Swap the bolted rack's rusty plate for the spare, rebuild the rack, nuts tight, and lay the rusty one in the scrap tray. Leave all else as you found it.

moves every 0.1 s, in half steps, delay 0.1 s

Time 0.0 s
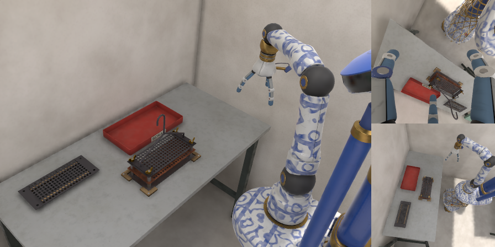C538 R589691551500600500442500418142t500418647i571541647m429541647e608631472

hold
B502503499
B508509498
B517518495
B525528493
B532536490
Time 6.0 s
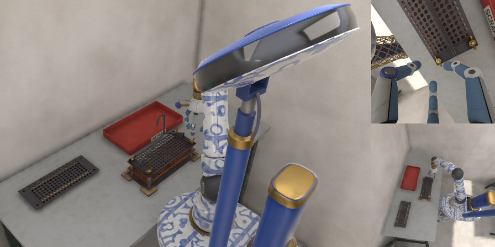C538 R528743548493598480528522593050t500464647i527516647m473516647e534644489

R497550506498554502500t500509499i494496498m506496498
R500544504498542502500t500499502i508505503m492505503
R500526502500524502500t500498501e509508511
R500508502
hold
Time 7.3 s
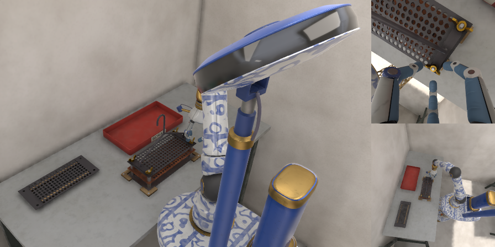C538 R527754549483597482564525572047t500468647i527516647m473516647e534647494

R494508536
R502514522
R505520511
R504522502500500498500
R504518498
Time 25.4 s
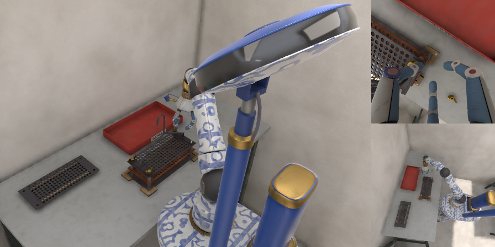C538 R511759576484597481563525573047t500470646i528516646m472516646e527669512

R489498455t500497501
R511498455t500495501
R533498469t500495501
R547500491t500496501
R542500517
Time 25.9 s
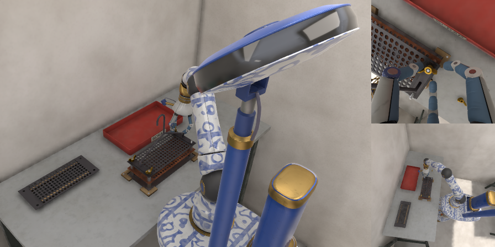C538 R511759567483597482564524573049t500467647i528516646m472516646e526661506

R530500535t500501500
R505500545t500503499
R483500542t500505499
R461498528t500506498
R447500508502500498500t500504499
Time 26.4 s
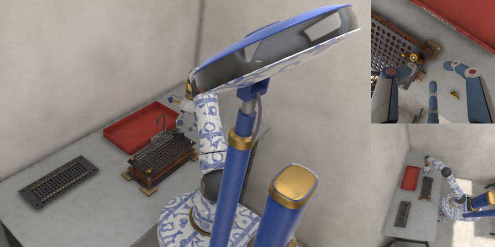C538 R516759574484597481563525573050t500466647i528516646m472516646e529667511

R450496482507500493500
R460494461513502489500t500498501
R470492459518502486500
R482490466518500484500t500500501i498499500m502499500
R501490470518498484500t500504500i494496500m507496500
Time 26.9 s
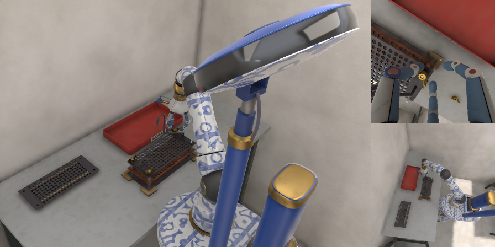C538 R505758570490599489565514574047t500470646i528516646m472516646e521661504

R515494469515498488500i492496500m504498500
R512498479509500493500t500504500i496498500m499500500
R503504492t500504500i496498500
R498506502t500502500i497498499m505497499
Ri499499500m502498500
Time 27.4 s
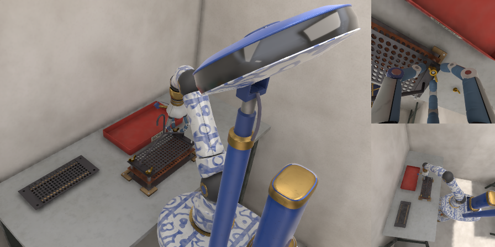C538 R507758565499600500566501576037t500476646i522512646m474515647e517653496

Rt500501501i500500501m504497500
Rt500501500i499500500m501499500
Rt500504499i494497498m506497498
Rt500501500i499500500m501500500
Rt500499501i501501501m501499501
Rt500498501m500500501
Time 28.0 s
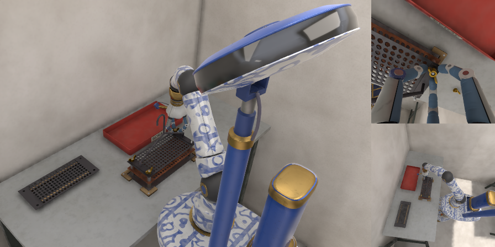C538 R507758565499600500566501576029t500478647i518511646m479512646e517654496

R500500500500502500500t500503500i499499500m501499500
R500500500500512500500t500506500i496497500m505497500
R500498500500518500500
R500498500500514498500t500505500i496498500m505498500
Rt500501500i496498500m505497500
R500500500t500503499i498499499m502499499
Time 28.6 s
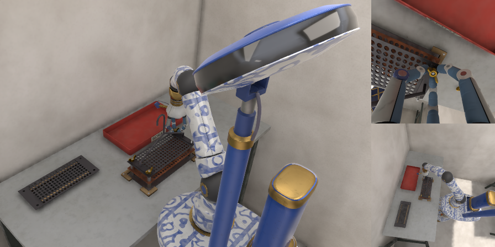C538 R507758565500600500572500569019t500483647i515509647m484509647e516654496

R500500500500496500500t500506497i495497497m505497497
R500500500500478500500t500505498i497498498m504498498
R500500500500454500500t500505498i496497498m505498498
R500498500500430502500t500505498i495497497m506498497
R500498500500410502500i493496497m508498497
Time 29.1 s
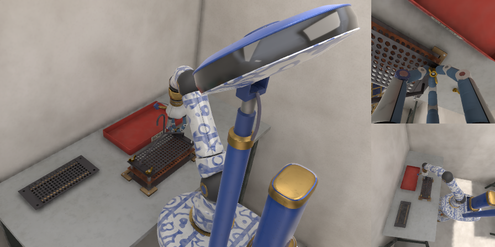C538 R507758565500600500560500580013t500486646i513508646m486506646e517654496

R500500502500400500500m509498496
R500500502500402500500t500505498i493495497m510498496
R500498500500418500500t500506497i492495496m511498495
R500498500500438500500t500507497i491495495m512499495
R498498500500466500500i490496495m510498495
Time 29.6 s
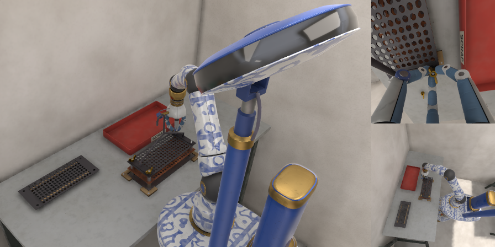C538 R507758565500600500483500599011t500487646i512506646m487506645e523653498

R500498500500488500500
hold
R498498500
Rt500504498i493498496m507500497
hold
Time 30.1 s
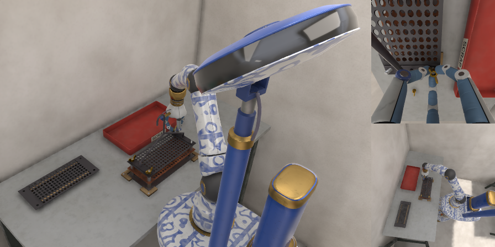C538 R507758565500600500468500595011t500487646i512506646m487506645e525652498

hold
Ri492497496m509499497
R500488502t500505498i491497496
R502466504500502500500
R514454516500506500500t500504498i492498497m508499497
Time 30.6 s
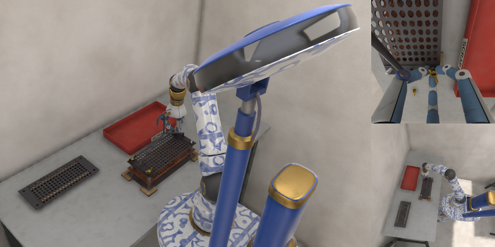C538 R507757565500600500468500595011t500487646i512507645m487506646e525652498

R536458536500510500500t500502499i494498497m506500497
R558474555498514500500t500500499i495499498m505500498
R570490564498518500500
R573506568500522500500t500501500i494498497
R573518568502524500500t500501500i493498497
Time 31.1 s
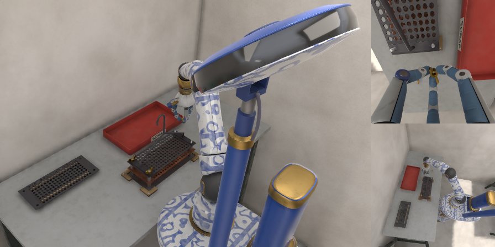C538 R517748575500600499478501597012t500487645i513508646m488507646e529655501

R570532564502524500500
R564548559502524500500m506499498
R551566550502522500500t500502499i492498496m507499497
R538582536502522500500
R526590523502518498500i492498497
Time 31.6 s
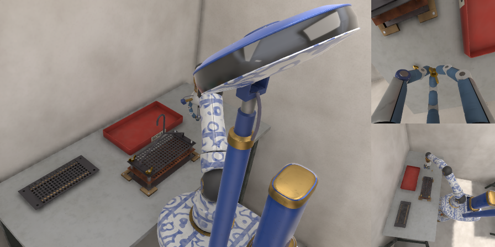C538 R534759591499600499499501600012t500487646i513508646m488507646e535671514

R515590514502516498500i493498497
R505578507500512500500
R502556500
R500534500502502500500t500501500m506500498
Rt500500501i494499498m504500498
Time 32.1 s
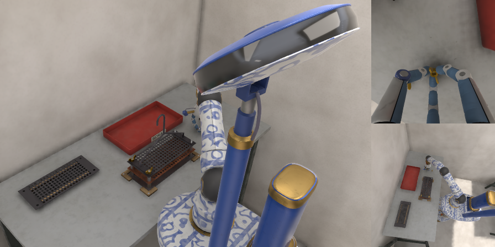C538 R538779595499600499512501599012t500487646i513508646m488507646e536685521

R498502500i495499498
Ri493498497m505499498
Rt500501499i492497496m507499497
Ri496499499m503499499
Rt500500501i500500501m500500501
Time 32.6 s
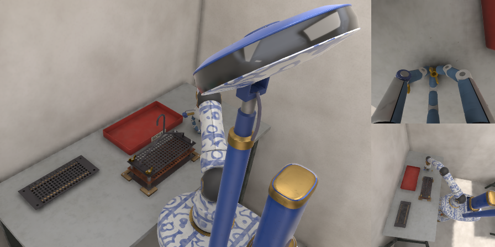C538 R538781595500600500512500599012t500488646i513508646m487508646e536685521

Rt500499500i501501500m499501500
Rt500498500i502501500m499501500
Rt500497500i503502500m498502500
Rt500496500i503502500m497502500
Rt500487501i509505501m491506501
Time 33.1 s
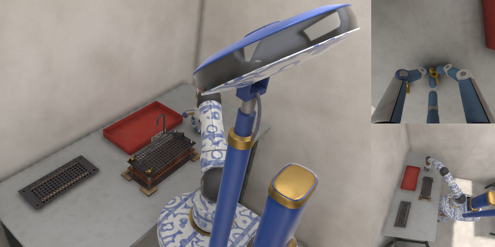C538 R538781595500600500512500599014t500487645i514509646m486507646e536685521

Rt500485501i512506501m488508501
Rt500485501i512506501m488508501
Rt500490501i510505501m491506501
R500490500t500488501i512507501m489507501
R500466500500498500500t500489500i511506500m489506500
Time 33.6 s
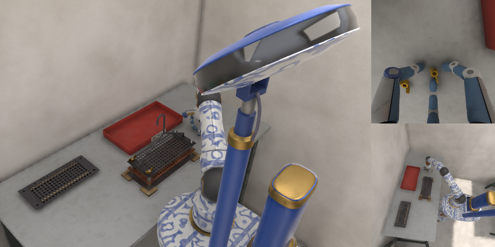C538 R538781595500600500512500599043t500470646i525515646m475515646e536685521

R501438492498490500500t500498500i503502500m496502500
R504414482498478500500t500504500i496498500m504497500
R510408463496466500500t500506500i494497500
R514414443494458499500
R512426423494452499500
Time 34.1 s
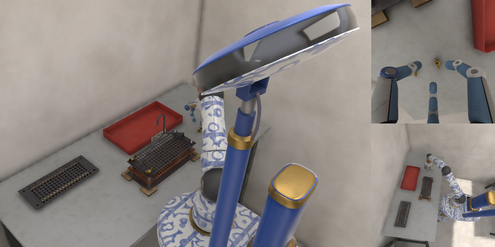C538 R539765591500600499497501600053t500466646i530518646m470518647e537673516

R508442408494448499500i499499500m501499500
R503454398492444497500
R495466397492440497500
R485472396492436497500
R477478393492434495500
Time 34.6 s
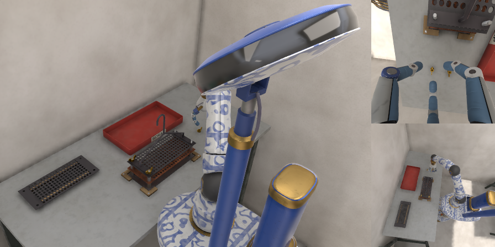C538 R541750568503600496451505587049t500467646i528516646m472516646e539650498

R471484392492432495500
R463488395492430495500
R455490399493428493500
R448492402495430493500
R442496405497430494500
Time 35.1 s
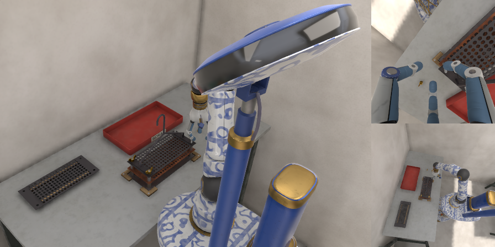C538 R533746540510599496410511542049t500467646i528516646m472516646e538637478

R437498409497430494500
R431500412497432494500
R424502417499434494500
R420504425501438494500
R415506428501440494500
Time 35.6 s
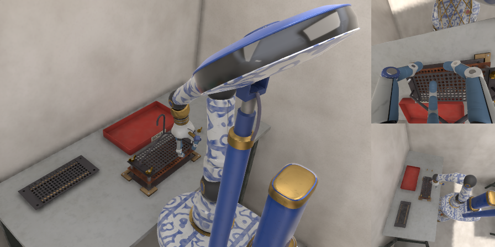C538 R516746517517598504403518481049t500467646i528516646m472516646e535631460

R410508438500446496500
R405512445500450498500
R407518452500454498500
R412526462500460498500
R428530474500470498500e463516540
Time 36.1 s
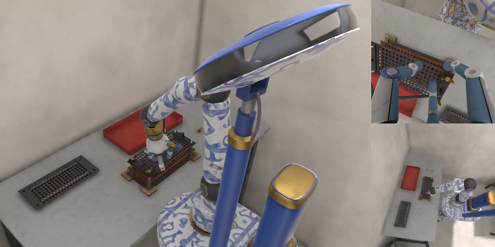C538 R493748501518597515425523438049t500467646i528516646m472516646e529631458

R455530487500482500500
R480522496500492502500
R492510499500496502500
hold
hold
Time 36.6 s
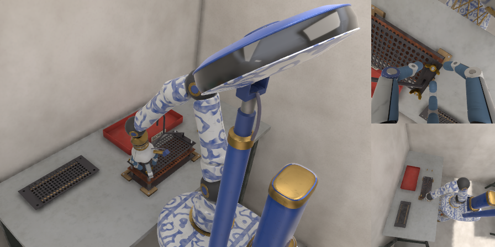C538 R482755497516597518436524427049t500467646i528516646m472516646e523634465

hold
hold
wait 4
R508500481
R512502465
R506506464
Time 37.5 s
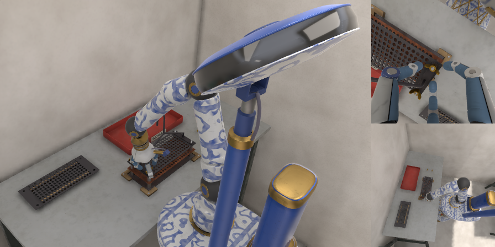C538 R482755496516597518436524427049t500467646i528516646m472516646e523634464

R496514477
R495522489
R496524498
R496518500
R495512506
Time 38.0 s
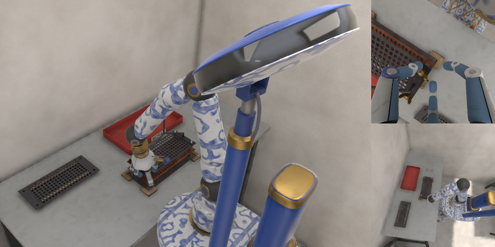C538 R482759491516597518436524427049t500467646i528516646m472516646e521634464

R496504520
R492500533
R476500532
R462500520
R456500497
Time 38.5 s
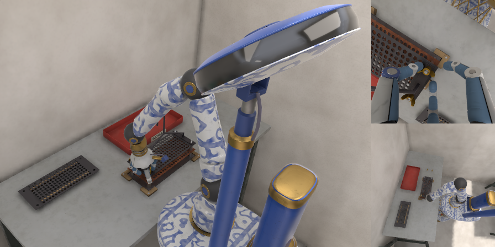C538 R480760496516597517436524427048t500468646i528516646m472516646e519636468

R463498474
R484498458t500503500
R507498454t500505500
R528498465
R544500481t500505499
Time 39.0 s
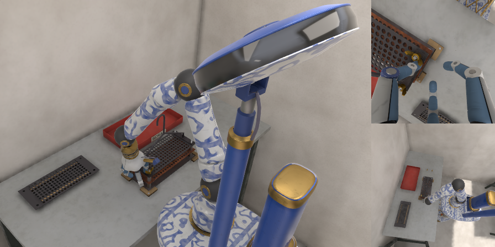C538 R473760490516597518436524427050t500466647i528516646m472516646e515637467

R548500507
R539500528
R518500542t500497500
R493500546t500495501
R470500535t500494501
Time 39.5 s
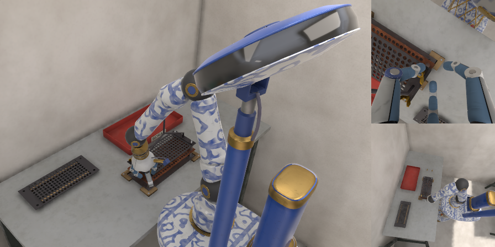C538 R482760492516597518436524427045t500473645i528516646m472516646e520635465

R456498517t500495501
R455498491t500497501
R463498470
R487500456t500503500
R509500455
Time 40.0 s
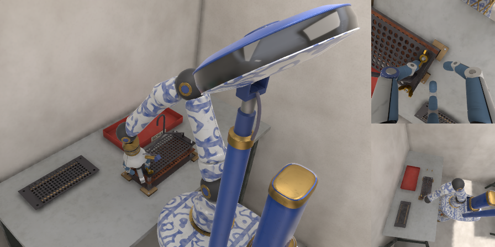C538 R473760494516597518436524427051t500463648i528516646m472516646e515638469

R532500465t500506499
R550500481
R547498511t500502499
R535498534
R513500546t500497500
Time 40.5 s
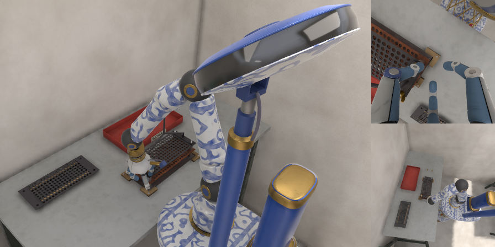C538 R480760488515597518437524426046t500472646i528516646m472516646e519635464

R489500547t500495501
R466500533t500495501
R455500511t500496501
R457500485
R467498466t500501500
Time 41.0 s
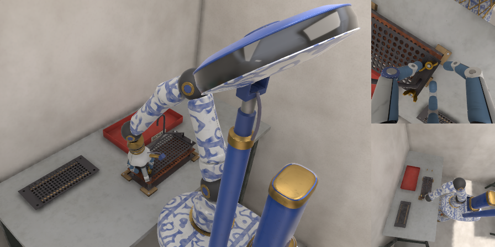C538 R477760497516597517436524427050t500466647i528516646m472516646e517637469

R491498455
R515498455t500505499
R535500470
R550500487t500505499
R545498515t500501500
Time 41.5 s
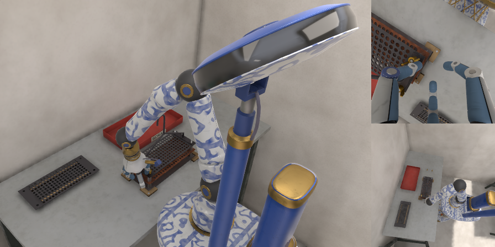C538 R476759488515597518437524426048t500468646i528516646m472516646e517636465

R530500535
R507500547t500496501
R485500545t500495501
R465500528t500495501
R455500507
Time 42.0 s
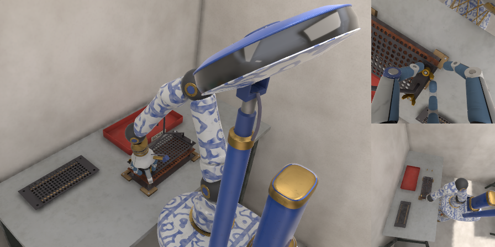C538 R481759495516597517436524427047t500469646i528516646m472516646e519636466

R458498481
R470498463t500501500
R495498455t500503500
R519500458t500505499
R537500474t500506499
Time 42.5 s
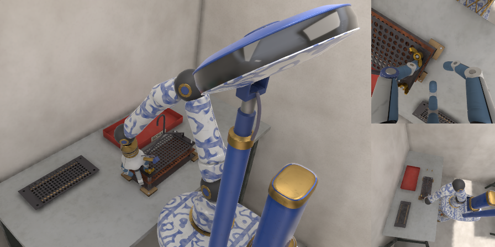C538 R473759491516597518436524427052t500463648i528516646m472516646e515637467

R549498493
R548496519493502505500t500501500
R542494539485502510500
R530492541482500514500t500497500
R516492534482500516500t500501501i498499500m502499500
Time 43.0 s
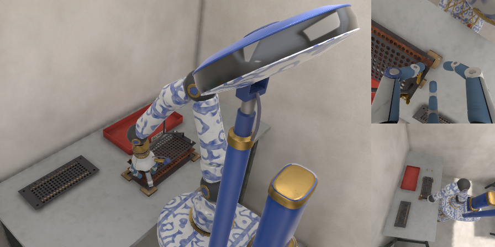C538 R483758491512598513436518426046t500472646i528516646m472516646e523634463

R497492532484500516500t500504500i493496500m504498500
R484494533485500512500t500499500i496498500m504498500e516508536
R488500521491500507500i496498500m499500500e509508531
R497506508t500499500m500499500
Rt500505499i496498499m504497499
